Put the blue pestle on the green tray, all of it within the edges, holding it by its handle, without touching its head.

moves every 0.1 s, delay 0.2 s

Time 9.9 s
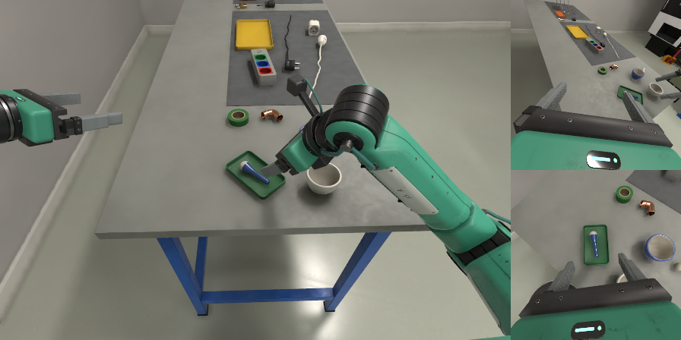C549 R513603346460581543564491576085e604618303 L430577354550542575584497446110e365617256

R501499499
hold
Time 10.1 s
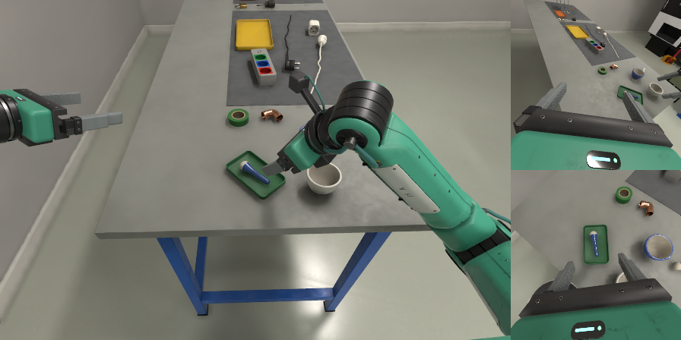C549 R514602346460581543564491576085e604618303 L430576354550542575584496446110e365617256

hold
hold
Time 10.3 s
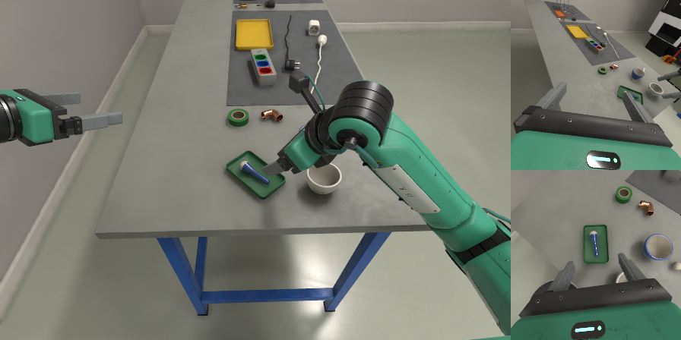C549 R514602346460581543564491576085e604618303 L430576354550542575584496446110e365617256

hold
hold
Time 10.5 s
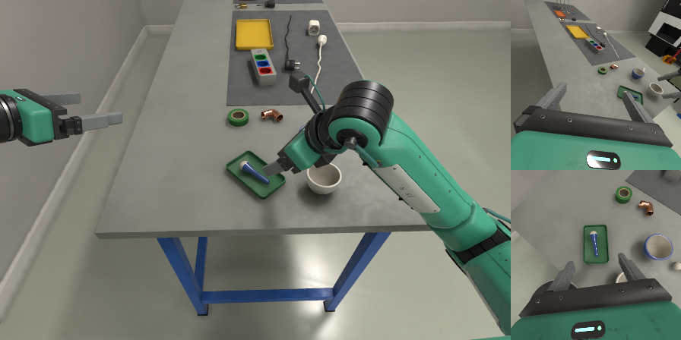C549 R514602346460581543564491576085e604618303 L430576354550542575584497446110e365617256

hold
hold
